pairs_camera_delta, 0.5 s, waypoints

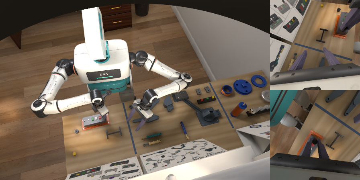R -207 165 1333, 2 51 86, 60 68 -41, 24. L -10 214 1278, -38 71 60, -62 -67 40, 75. Base. Camera 2062, -2 -51 -86

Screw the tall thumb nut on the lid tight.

R: position x=+0 y=+0 z=+0 rotation rx=+0.9 ry=+30.7 rz=+52.5 grip=-8 | base forward=+0 left=+0 turn_left=+0.0
